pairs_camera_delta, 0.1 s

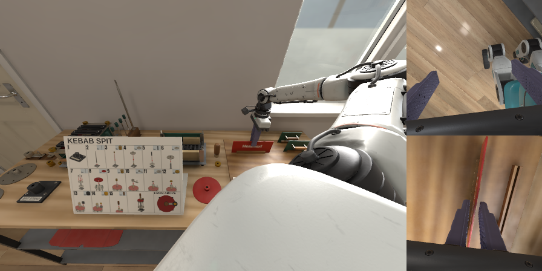R 268 38 728, 0 79 61, 0 -61 79, 17. L -312 276 -36, 0 79 61, 61 -48 62, 128. Base. Head -52 38. Camera 561, 0 -79 -61

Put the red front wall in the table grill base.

R: position x=+0 y=+0 z=+0 rotation rx=+0.1 ry=+0.0 rz=+0.0 grip=-17 | L: position x=+0 y=+0 z=+0 | base forward=+0 left=+0 turn_left=+0.0
